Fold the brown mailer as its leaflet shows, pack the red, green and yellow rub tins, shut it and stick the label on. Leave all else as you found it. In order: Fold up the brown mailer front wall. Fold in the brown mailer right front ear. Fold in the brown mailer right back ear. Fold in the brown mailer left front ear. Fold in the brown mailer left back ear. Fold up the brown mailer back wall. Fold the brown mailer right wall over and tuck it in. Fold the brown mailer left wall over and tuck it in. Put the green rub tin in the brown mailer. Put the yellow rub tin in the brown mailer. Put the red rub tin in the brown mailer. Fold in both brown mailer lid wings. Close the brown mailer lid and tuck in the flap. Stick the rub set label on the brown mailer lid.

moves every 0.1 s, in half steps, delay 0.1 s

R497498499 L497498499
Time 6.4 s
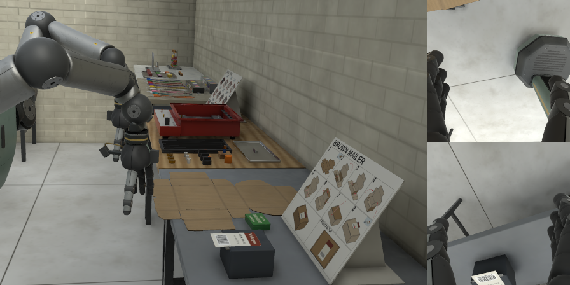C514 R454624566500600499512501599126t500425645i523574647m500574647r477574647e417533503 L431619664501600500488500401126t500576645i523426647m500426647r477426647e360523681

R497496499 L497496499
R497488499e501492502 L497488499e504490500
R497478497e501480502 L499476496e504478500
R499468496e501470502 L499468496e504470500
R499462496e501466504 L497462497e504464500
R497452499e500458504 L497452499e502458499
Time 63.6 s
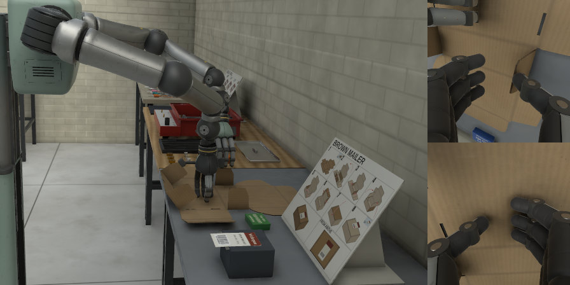C514 R500655663501600500481500598027t500478642i523523644m500523644r477523645e475550602 L514634698504593463497537593028t500523643i523476645m500477646r477476646e448532750

L491482515516598496500t500495500i500502501m500503500r500503500
L497490510509600490500t500507503i500498502m500497501r500498501
L503494507503598486500i500499501e525490438
L507494506500598485500e521504444
L509498505500598485500e514512445
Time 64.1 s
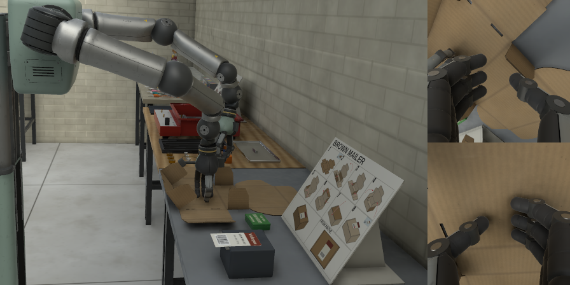C514 R500655663501600500481500598027t500478642i523523644m500523644r477523645e475550602 L512630702487596476571526566029t500524645i523476647m500477646r477477646e455525735

L510498503500600485500e515510446
L510496503500600485500r500499500e512508454
L508496503500598485500e508506467
L508498503500598483500e507502484
L506500504500598483500e499496498
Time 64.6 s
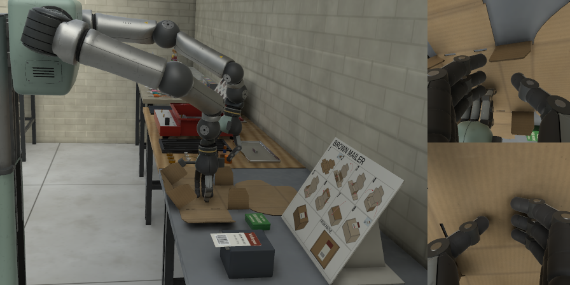C514 R500655663501600500481500598027t500479642i523523644m500523644r477523645e475550602 L515630703485598490597513480031t500525645i523476647m500476646r477476646e458526724

L505500502500598485500e501490502
L507498501500598485500e497486510
L504500500500600483500e494488528
L503504501498594486500
L500528500500568489500e496514517
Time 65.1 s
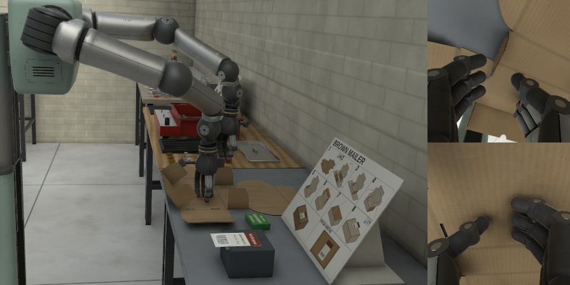C514 R500655662501600500481500598027t500479642i523523644m500523644r477523645e475550602 L516629704496600500543501410031t500525645i523476647m500476646r477476646e457523727

L502554499500538494500t500498500i500502500m500501500r500501500e498540501
L502562499499514498500t500495500i500505500m500504500r500504500e498548490
L501552497
L500544496t500495500i500505500m500504500r500504500
L502534495t500495500i500505500m500504500r500504500
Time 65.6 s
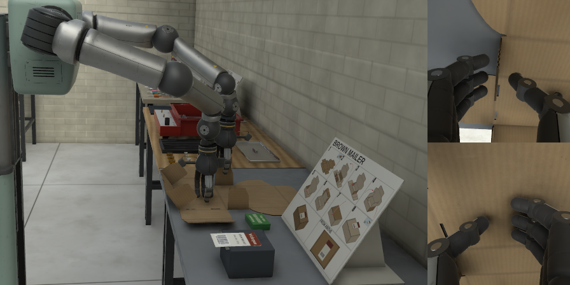C514 R500655662501600500481500598027t500479642i523523644m500523644r477523645e475550602 L517643704500600500518500402024t500521645i523480647m500479646r477479646e457531728

L500522496t500495500i500505500m500504500r500504500e498526490
L499512498t500495500i500505500m500504500r500504500e497520497
Lt500495500i500505500m500504500r500504500e497512499
Lt500495500i500505500m500504500r500504500
Lt500495500i500505500m500504500r500504500
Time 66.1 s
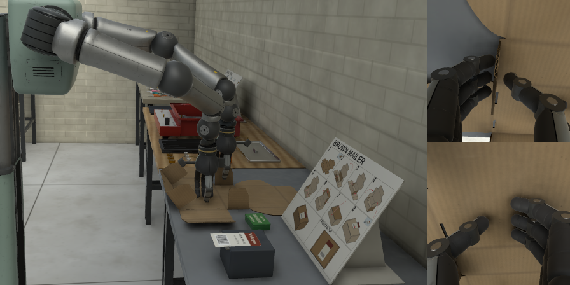C514 R500655662501600500481500598027t500479642i523523644m500523644r477523645e475550602 L517647704500600500519500402012t500515645i523487647m500485646r477485646e456536726

Lt500495500i500505500m500504500r500504500
Lt500495500i500506500m500505500r500505500
Lt500495500i500506500m500505500r500505500
Lt500499500i500501499m500505500r500505500
Lm500505500r500505500
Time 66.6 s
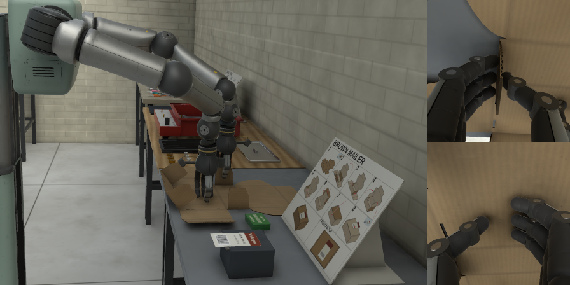C514 R500655662501600500481500598027t500479642i523523644m500523644r477523645e475550602 L517647704500600500519500402001t500510645i523492648m500491647r477491647e456536726

Lt500498499i500503499m500501500r500501500
Lt500487494i500509497m500504498r500504498
Lt500476487i500514495m500510495r500510495
Lt500470481i500518492m500515493r500514493
Lm500514493r500514493
